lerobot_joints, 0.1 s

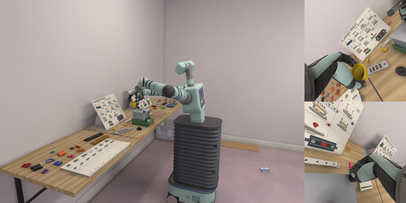R joints 93 9 -58 63 87 -138 151, 600 43 149, 1 0 -100, 78 -62 1, 0, tips 22 41 100, 19 45 105, 4 52 106. L joints 136 113 -111 120 110 -76 57, 467 385 287, 0 0 -100, -100 0 0, 48, tips 12 -9 104, 20 -69 105, 5 -70 105. Torso joints 192. Base. Camera -333 1917 687, 37 -90 -22, -92 -38 1
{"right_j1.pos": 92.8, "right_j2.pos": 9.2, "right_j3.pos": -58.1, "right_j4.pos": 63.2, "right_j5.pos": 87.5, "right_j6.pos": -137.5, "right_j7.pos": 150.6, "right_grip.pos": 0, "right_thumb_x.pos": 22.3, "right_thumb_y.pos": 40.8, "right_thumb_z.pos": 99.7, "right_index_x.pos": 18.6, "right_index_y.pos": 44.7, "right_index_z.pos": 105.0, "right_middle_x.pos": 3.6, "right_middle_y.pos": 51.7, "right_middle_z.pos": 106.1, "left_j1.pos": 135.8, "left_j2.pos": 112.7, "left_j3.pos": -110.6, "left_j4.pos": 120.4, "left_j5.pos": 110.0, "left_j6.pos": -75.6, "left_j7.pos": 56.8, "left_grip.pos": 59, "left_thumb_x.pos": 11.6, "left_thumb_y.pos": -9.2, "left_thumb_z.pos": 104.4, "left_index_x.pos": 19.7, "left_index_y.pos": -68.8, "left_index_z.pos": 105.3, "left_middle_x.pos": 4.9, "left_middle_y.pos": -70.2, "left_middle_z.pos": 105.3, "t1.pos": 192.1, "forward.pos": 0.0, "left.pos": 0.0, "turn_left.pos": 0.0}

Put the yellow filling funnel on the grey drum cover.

{"right_j1.pos": 92.8, "right_j2.pos": 9.2, "right_j3.pos": -58.1, "right_j4.pos": 63.9, "right_j5.pos": 88.6, "right_j6.pos": -138.6, "right_j7.pos": 151.8, "right_grip.pos": 0, "right_thumb_x.pos": 16.8, "right_thumb_y.pos": 40.8, "right_thumb_z.pos": 98.7, "right_index_x.pos": 18.5, "right_index_y.pos": 41.7, "right_index_z.pos": 102.4, "right_middle_x.pos": 4.6, "right_middle_y.pos": 43.7, "right_middle_z.pos": 101.1, "left_j1.pos": 135.9, "left_j2.pos": 113.0, "left_j3.pos": -110.6, "left_j4.pos": 120.5, "left_j5.pos": 110.0, "left_j6.pos": -75.8, "left_j7.pos": 56.7, "left_grip.pos": 41, "left_thumb_x.pos": 12.1, "left_thumb_y.pos": -21.0, "left_thumb_z.pos": 103.5, "left_index_x.pos": 19.3, "left_index_y.pos": -61.9, "left_index_z.pos": 104.2, "left_middle_x.pos": 4.9, "left_middle_y.pos": -65.4, "left_middle_z.pos": 104.5, "t1.pos": 192.2, "forward.pos": 0.2, "left.pos": 0.1, "turn_left.pos": 0.0}
